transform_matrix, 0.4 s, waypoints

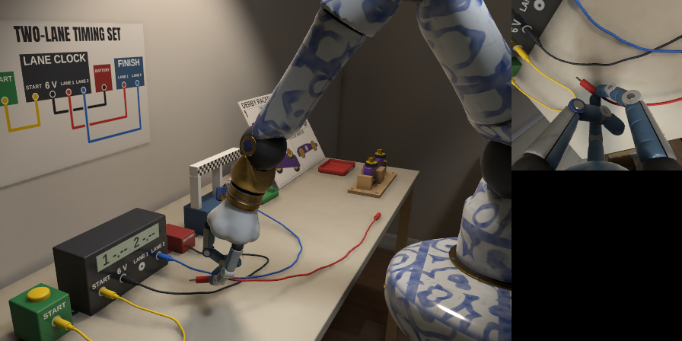R 501 167 66, 31 10 -94, -90 -30 -33, 13, tips 0 27 99, 8 2 145, -8 2 144. Base. Camera 130 744 475, 43 -85 -30, -89 -45 1
matrix: 0.314 -0.896 0.314 0.501 -0.949 -0.297 0.103 0.167 0.001 -0.330 -0.944 0.066; gripper: 0.013; thumb: 0.000 0.027 0.099; index: 0.008 0.002 0.145; middle: -0.008 0.002 0.144
base: 0.000 0.000 0.000

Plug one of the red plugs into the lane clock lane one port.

matrix: 0.018 -0.859 0.512 0.585 -1.000 -0.016 0.008 0.162 0.001 -0.512 -0.859 0.049; gripper: 0.000; index: -0.001 0.001 0.141; middle: 0.000 0.001 0.140
